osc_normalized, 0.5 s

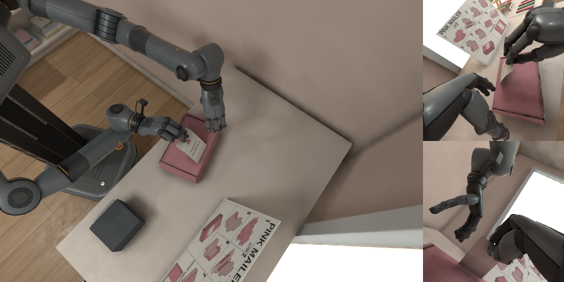R 644 26 157, 84 -10 -53, 53 -6 85, 0, tips 17 40 122, 24 52 124, 6 52 124, -14 42 56. L 702 130 141, -11 19 -98, -49 84 22, 83, tips 17 3 124, 28 -96 125, 6 -96 125, -17 -96 121. Base. Camera 805 -254 878, -9 37 -92, 97 25 1

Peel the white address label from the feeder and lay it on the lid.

[-0.141, 0.025, -0.164, 0.000, 0.000, 0.000, 1.00, 0.000, 0.000, 0.000, 0.000, 0.000, 0.000, 0.000, 0.000, 0.000, 0.000, 0.000, 0.000, -0.055, -0.209, -0.059, 0.000, 0.000, 0.000, -0.72, 0.000, 0.000, 0.000, 0.000, 0.000, 0.000, 0.000, 0.000, 0.000, 0.000, 0.000, 0.000, 0.000, 0.000, 0.000]
